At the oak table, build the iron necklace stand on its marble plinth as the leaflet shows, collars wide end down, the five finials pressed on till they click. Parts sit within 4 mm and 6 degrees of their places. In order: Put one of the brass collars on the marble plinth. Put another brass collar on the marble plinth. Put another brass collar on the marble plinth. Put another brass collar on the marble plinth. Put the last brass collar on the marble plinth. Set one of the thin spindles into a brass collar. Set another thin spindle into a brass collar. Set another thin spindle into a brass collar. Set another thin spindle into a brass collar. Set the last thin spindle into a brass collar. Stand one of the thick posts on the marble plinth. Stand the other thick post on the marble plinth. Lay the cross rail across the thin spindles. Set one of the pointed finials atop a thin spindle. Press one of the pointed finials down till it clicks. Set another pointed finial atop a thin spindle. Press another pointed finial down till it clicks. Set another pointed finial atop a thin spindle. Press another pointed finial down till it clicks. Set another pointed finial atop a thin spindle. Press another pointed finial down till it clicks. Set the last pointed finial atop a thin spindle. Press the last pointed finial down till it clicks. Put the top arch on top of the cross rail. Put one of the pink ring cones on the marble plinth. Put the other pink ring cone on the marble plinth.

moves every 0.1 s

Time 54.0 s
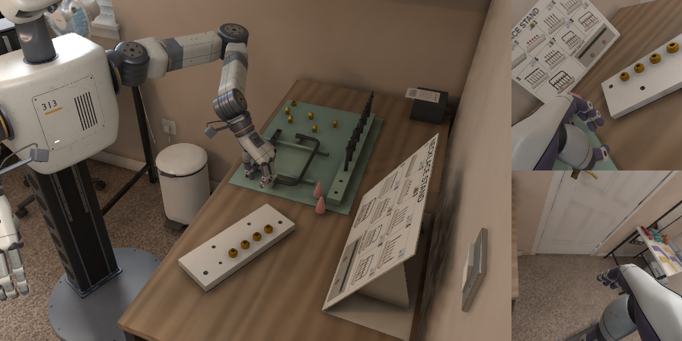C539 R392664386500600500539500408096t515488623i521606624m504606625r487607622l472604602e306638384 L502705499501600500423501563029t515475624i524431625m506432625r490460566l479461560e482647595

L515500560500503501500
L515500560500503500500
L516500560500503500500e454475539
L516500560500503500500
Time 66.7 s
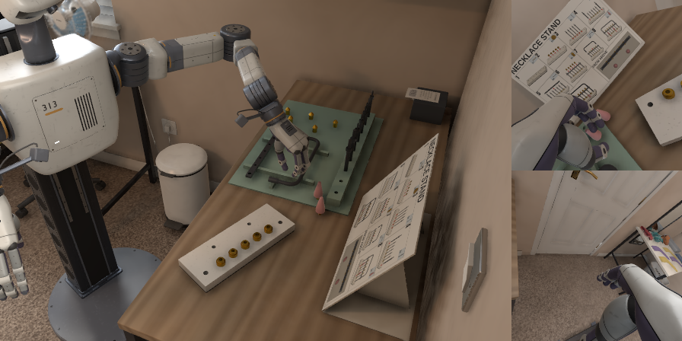C539 R392664386500600500539500408096t515488623i521606624m504606625r487607622l472604602e306638384 L526693496506600499422506563022t515471624i524435625m506434625r490460566l478461559e485645592

L536491549500485498500
L536492550499485498500
L536491549499485499500
L536491549500485499500
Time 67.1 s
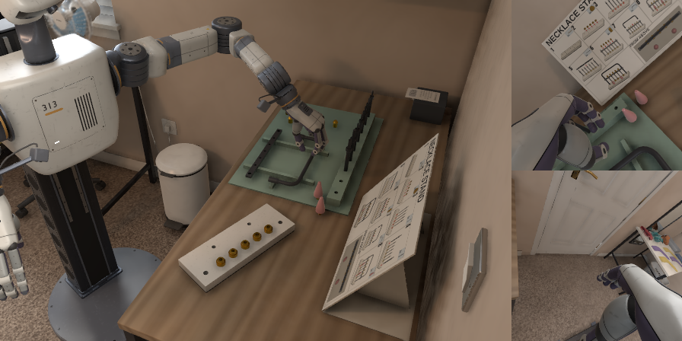C539 R392664386500600500539500408096t515488623i521606624m504606625r487607622l472604602e306639384 L540690515508600499411508546022t515471624i524435625m506434625r490460566l478461559e478642601

L536491549500485499500
L536492549500485498500
L536491550499485498500
L536491549499485498500
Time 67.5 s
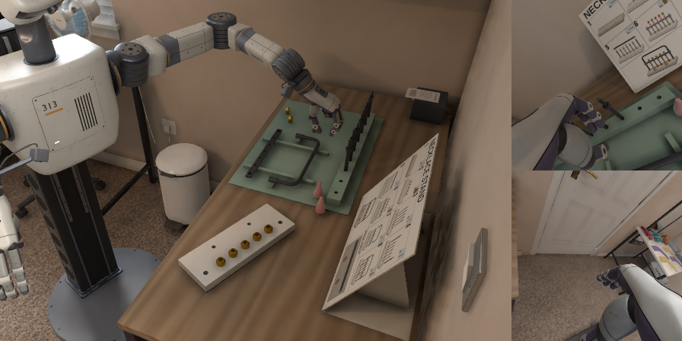C539 R392664386500600500539500408096t515488623i521606624m504606625r487607622l472604602e306638384 L554686534510599500404510528022t515471624i524435625m506434625r490460566l478461559e474641605

L536491550500485498500
L536491549500485498500
L536491549500484498500
L536491550499484499500
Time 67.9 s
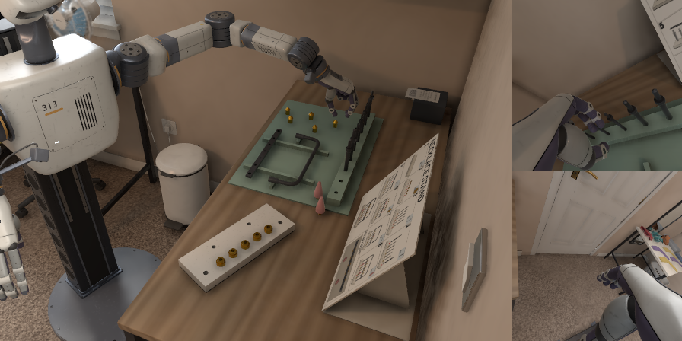C539 R392664386500600500539500408096t515488623i521606624m504606625r487607622l472604602e306638384 L567683552512599502401512507022t515471624i524435625m506434625r490460566l478461559e473640607

L536491550500485499500
L536491549500485498500
L536492548500485498500
L536491548500485498500e513501486
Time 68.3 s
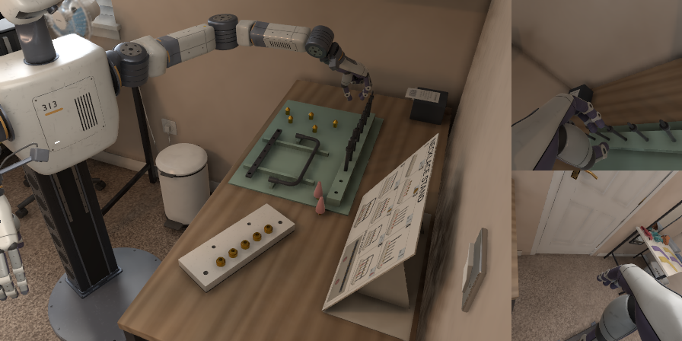C539 R392664386500600500539500408096t515488623i521606624m504606625r487607622l472604602e306638384 L581680571513599503402513488022t515471624i524435625m506434625r490460566l478461559e475641604

L536491548500485498500e516501483
Re499498501 L537492549500485498500e519500476
L536497548500485498500e523502471
L530511540500488498500e522503472
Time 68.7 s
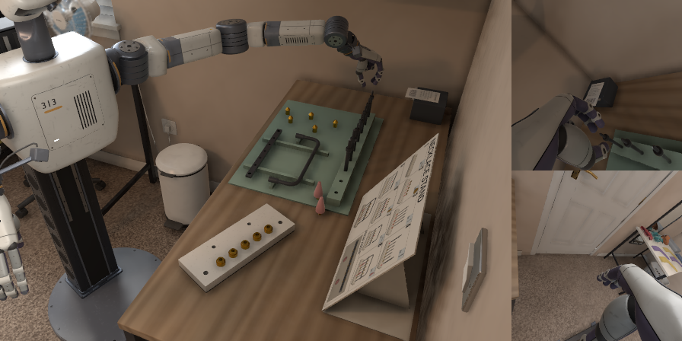C539 R392664386500600500539500408096t515488623i521606624m504606625r487607622l472604602e306638384 L595678590513599505406514469022t515471624i524435625m506434625r490460566l478461559e483641595

L523524530500490498500
L514527517
L507523508501497499500
L502514502
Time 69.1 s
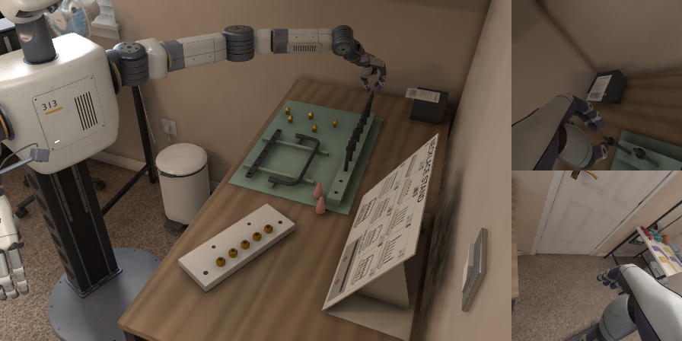C539 R392664386500600500539500408096t515488623i521606624m504606625r487607622l472604602e306638384 L600687597514599506409515462022t515471624i524435625m506434625r490460566l478461559e487643587

hold
hold
hold
L500507499
L501515498
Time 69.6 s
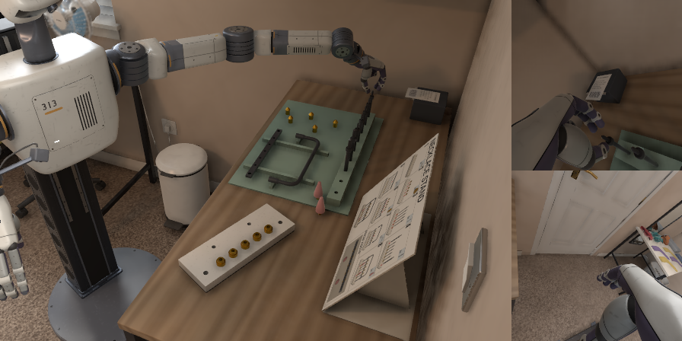C539 R392664386500600500539500408096t515488623i521606624m504606625r487607622l472604602e306638384 L600688596514599506409516462022t515471624i524435625m506434625r490460566l478461559e487644587

L501520499500501500500
L501519499
L500511500
hold
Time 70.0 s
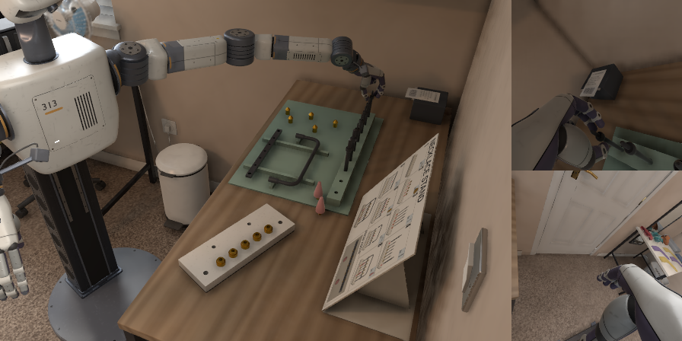C539 R392664386500600500539500408096t515488623i521606624m504606625r487607622l472604602e306638384 L600695596514599506408515463022t515471624i524435625m506434625r490460566l478461559e488646586

hold
Lt500496500i500503500m500504500
hold
Li500504500m500505500
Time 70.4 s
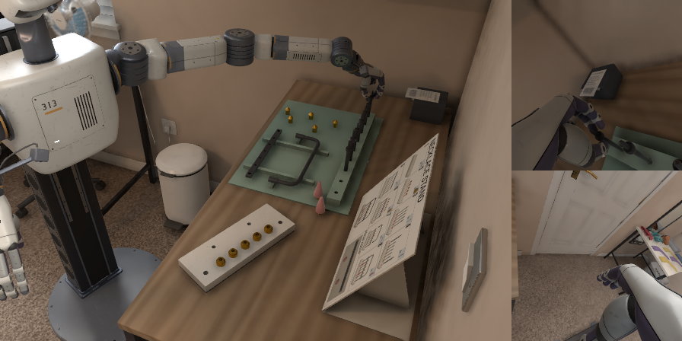C539 R392664386500600500539500408096t515488623i521606624m504606625r487607622l472604602e306638384 L600695596514599506408516463016t515468624i524437625m506437625r490460566l478461559e488646586

Lt500497500i500504500m500505500
Lt500497500m500505500
Lt500497500i500504500m500505500
Lt500501500i500504500m500501500
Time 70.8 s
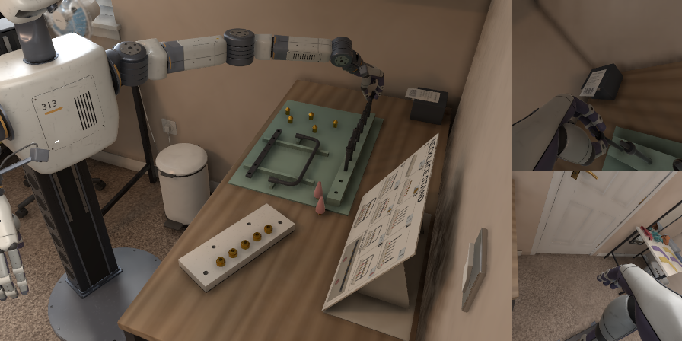C539 R392664386500600500539500408096t515488623i521606624m504606625r487607622l472604602e306638384 L600695596514599506408516463009t515466624i524442625m507442626r490460566l478461559e488646586

Li500504500
Li500504500
Li500505500m500499500
Lt500497500i499500500m500501500
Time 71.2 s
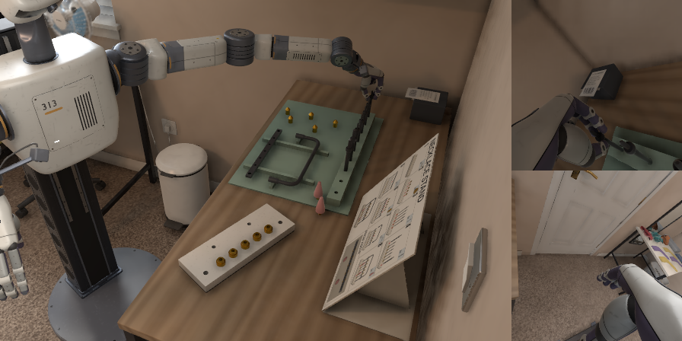C539 R392664386500600500539500408096t515488623i521606624m504606625r487607622l472604602e306638384 L600695596514599506408516463009t515468624i524446626m507441625r490460566l478461559e488646586

Lt500494499i499500499m500503499r500500498l501500498
L500501500r500500497
Li500502499l500500497
Lr500500497
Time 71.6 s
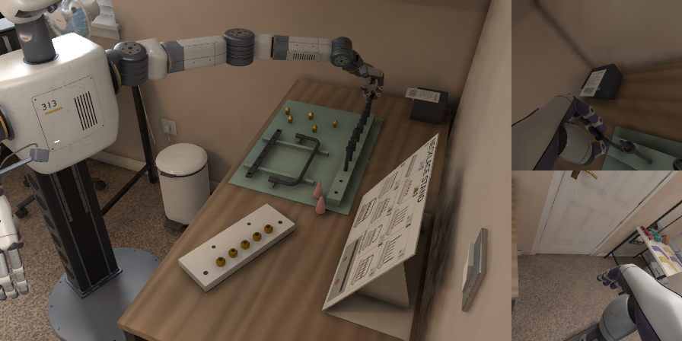C539 R392664386500600500539500408096t515488623i521606624m504606625r487607622l472604602e306638384 L600695596514599506408516463008t515466624i524445625m507442625r490460563l479461557e488646586

Ll500499498
Lm499503499r500499498
hold
L500495501
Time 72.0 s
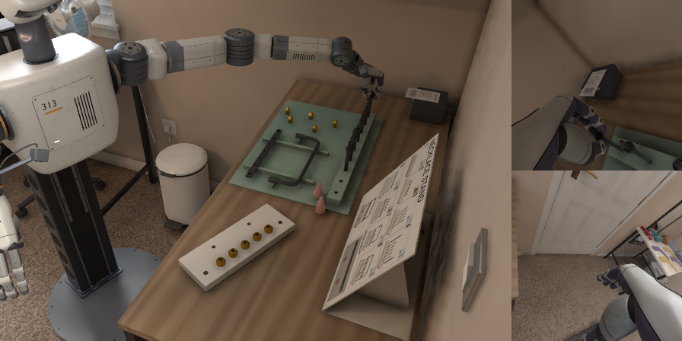C539 R392664386500600500539500408096t515488623i521606624m504606625r487607622l472604602e306638384 L600695596514599506408516463007t515466624i524445625m506442625r490459561l479460555e488646586

L500485501
L500473500
L500463499
L499454498
